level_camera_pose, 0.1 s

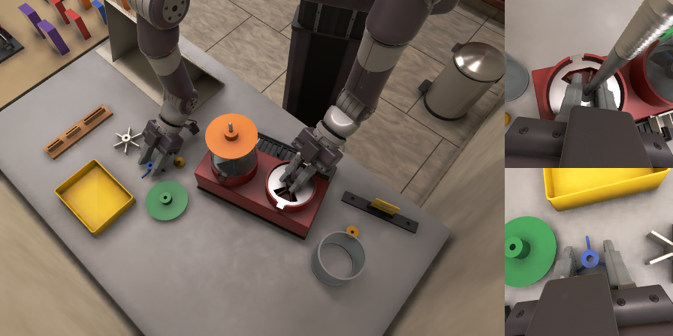R -281 842 413, -49 71 -50, -72 0 70, 41. L 86 715 310, -54 71 -46, -65 0 76, 21. Base. Camera 1667, 0 90 43, 100 0 0
R430711353451571450428500570041 L521679328446571454435500576021 B500500500

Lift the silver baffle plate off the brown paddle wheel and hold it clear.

L521679328446571454435500576012
